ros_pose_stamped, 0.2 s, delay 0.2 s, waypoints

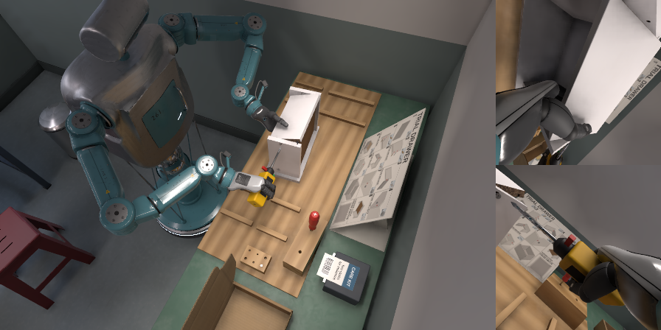R 619 -133 195, 52 9 -85, 85 6 52, 0, tips 20 42 120, 23 50 114, 5 37 100. L 574 111 229, 85 -36 38, -39 4 92, 27, tips 15 -26 125, 21 -68 125, 4 -68 125. Base. Camera 866 -537 1172, -32 42 -85, 89 45 -11
right_pose: {position: {x: 0.6185, y: -0.1326, z: 0.1945}, orientation: {x: 0.652, y: 0.707, z: 0.216, w: 0.168}}
right_gripper: {position: 0.0000}
right_thumb: {thumb_x: 0.0200, thumb_y: 0.0421, thumb_z: 0.1198}
right_index: {index_x: 0.0226, index_y: 0.0502, index_z: 0.1143}
right_middle: {middle_x: 0.0053, middle_y: 0.0372, middle_z: 0.1000}
left_pose: {position: {x: 0.5742, y: 0.1112, z: 0.2288}, orientation: {x: 0.482, y: 0.280, z: 0.499, w: 0.663}}
left_gripper: {position: 0.0270}
left_thumb: {thumb_x: 0.0154, thumb_y: -0.0258, thumb_z: 0.1245}
left_index: {index_x: 0.0211, index_y: -0.0679, index_z: 0.1254}
left_middle: {middle_x: 0.0042, middle_y: -0.0677, middle_z: 0.1255}
base: {forward: 0.0000, left: 0.0000, turn_left: 0.000}

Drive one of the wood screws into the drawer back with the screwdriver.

right_pose: {position: {x: 0.6172, y: -0.1324, z: 0.1955}, orientation: {x: 0.652, y: 0.706, z: 0.219, w: 0.168}}
right_thumb: {thumb_x: 0.0245, thumb_y: 0.0719, thumb_z: 0.1022}
right_index: {index_x: 0.0184, index_y: 0.0327, index_z: 0.1019}
right_middle: {middle_x: 0.0060, middle_y: 0.0273, middle_z: 0.0837}
left_pose: {position: {x: 0.5690, y: 0.1872, z: 0.2238}, orientation: {x: 0.487, y: 0.283, z: 0.496, w: 0.662}}
left_gripper: {position: 0.0281}
left_thumb: {thumb_x: 0.0155, thumb_y: -0.0259, thumb_z: 0.1245}
left_index: {index_x: 0.0212, index_y: -0.0680, index_z: 0.1255}
base: {forward: 0.0003, left: -0.0001, turn_left: 0.000}
